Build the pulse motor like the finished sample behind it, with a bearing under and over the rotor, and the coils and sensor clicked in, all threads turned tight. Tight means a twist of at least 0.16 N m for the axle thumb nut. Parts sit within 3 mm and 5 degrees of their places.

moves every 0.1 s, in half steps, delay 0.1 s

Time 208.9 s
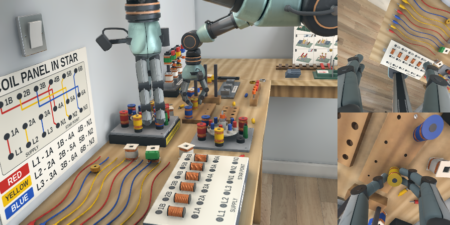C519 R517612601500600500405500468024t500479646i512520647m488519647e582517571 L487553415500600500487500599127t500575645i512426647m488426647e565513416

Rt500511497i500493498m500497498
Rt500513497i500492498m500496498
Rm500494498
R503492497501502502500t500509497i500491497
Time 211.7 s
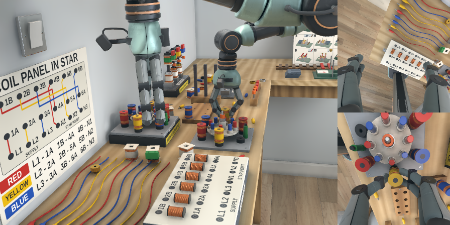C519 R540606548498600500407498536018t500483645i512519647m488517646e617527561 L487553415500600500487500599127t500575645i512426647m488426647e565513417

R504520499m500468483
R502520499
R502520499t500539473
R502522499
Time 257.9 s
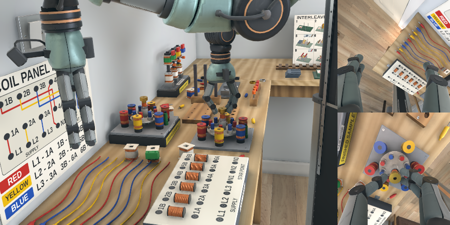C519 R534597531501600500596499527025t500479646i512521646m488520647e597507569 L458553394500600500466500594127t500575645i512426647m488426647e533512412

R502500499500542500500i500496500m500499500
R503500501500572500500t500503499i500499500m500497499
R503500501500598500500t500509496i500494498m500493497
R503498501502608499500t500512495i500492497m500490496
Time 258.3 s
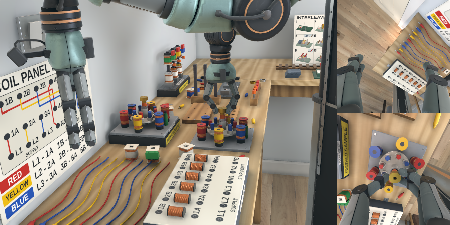C519 R534597531502600500600498495019t500482646i512518647m488518647e596507569 L458553394500600500466500594127t500575645i512426647m488426647e533512412

R503498501502612499500
R503498501503612501500i500492497m500491497
R504498500503614501500
R504498500502612499500
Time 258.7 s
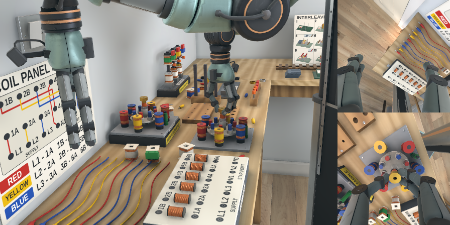C519 R534597532502600500565499424017t500483645i512517646m488517646e596507569 L458553394500600500466500594127t500575645i512426647m488426647e533512412

R504498500502610499500
R504498500502614499500
R504498499503614501500
R504498499503612501500
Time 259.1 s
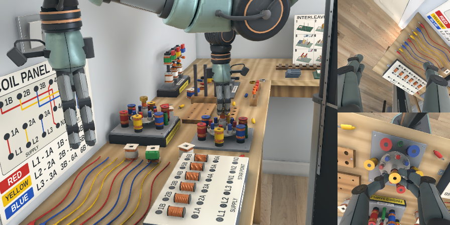C519 R535597532502600500489500401017t500483645i512517646m488517646e596507569 L458553394500600500466500594127t500575645i512426647m488426647e533512412

R504496499503614501500
R504498499500614500500
R503498497500614500500
R503498497502612499500
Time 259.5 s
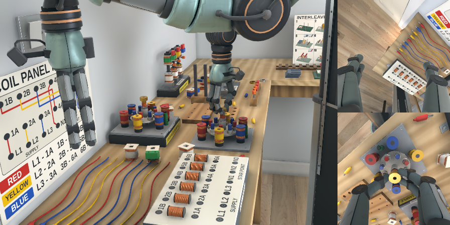C519 R535597532502600500420501441017t500483645i512517646m488517646e597506569 L458553394500600500466500594127t500575645i512426647m488426647e533512412

R503498497502614499500
R503498497503614501500
R501498497503612501500
R501498497502612499500
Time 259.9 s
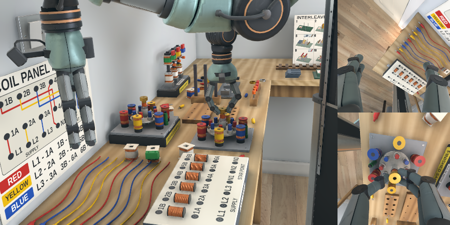C519 R535597531501600500402501519017t500483645i512517646m488517646e598507568 L458553394500600500466500594127t500575645i512426647m488426647e533512412

R501498497502614499500
R499498498502612499500
R499498498501612502500
R499498498503612501500
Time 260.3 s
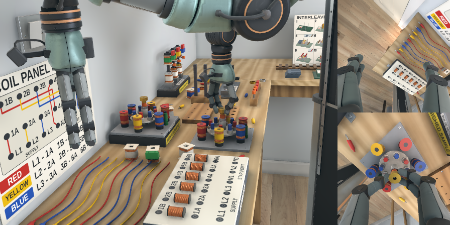C519 R535597531502600500447501585017t500483645i512517646m488517646e598507567 L458553394500600500466500594127t500575645i512426647m488426647e533512412

R499498498502614499500
R500498500502614499500
R500498500503610501500t500512495
R500498500503588501500t500511496
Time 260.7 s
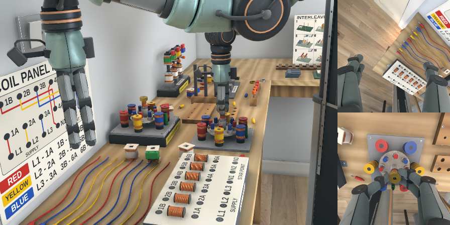C519 R535597531502600500527500596017t500483645i512517646m488517646e597508567 L458553394500600500466500594127t500575645i512426647m488426647e533512412

R500496500500562500500
R502498499500534500500
R502498499500512500500
hold
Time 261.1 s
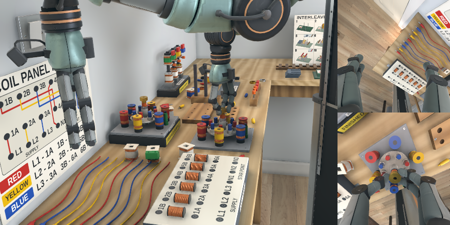C519 R534597531502600500568499573017t500483645i512517646m488517646e597508567 L458553394500600500466500594127t500575645i512426647m488426647e533512412

hold
R502498499501498502500t500508497i500494498m500493498
R502498499501496502500t500503499i500498499m500498499
R502498499500492500500t500499500i500501500m500501500
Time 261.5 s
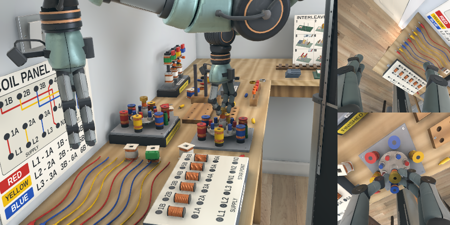C519 R534597531502600500569499572017t500483645i512517646m488517646e597508567 L458553394500600500466500594127t500575645i512426647m488426647e533512412

R502498499500484500500t500498500i500502500m500502500
R502498499500462500500t500497500i500503500m500503500
R504498499498440501500t500497500
R504498499498416501500
